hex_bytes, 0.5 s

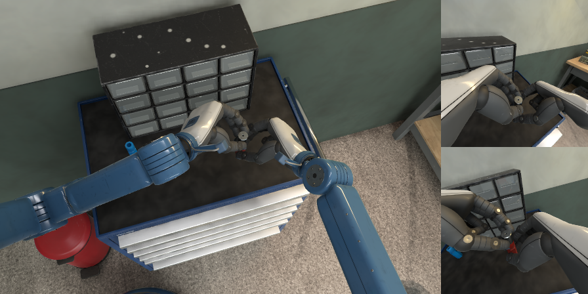R 63 883 412, -71 70 9, 16 3 99, 17, tips 21 45 176, 34 82 178, 9 84 178, -14 61 79, -31 60 72. L 51 822 412, 61 79 5, 5 2 -100, 17, tips 23 -46 176, 35 -85 178, 10 -84 177, -14 -60 80, -31 -60 72. Camera 1968, 0 91 42, 100 0 0

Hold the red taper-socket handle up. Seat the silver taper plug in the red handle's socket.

8057F88027F78007F8FC780080080080B80F80A80080080080080080080080080080B8067E77F880C7EAFC97EE8738408077B582480F7CC823800800800800800800
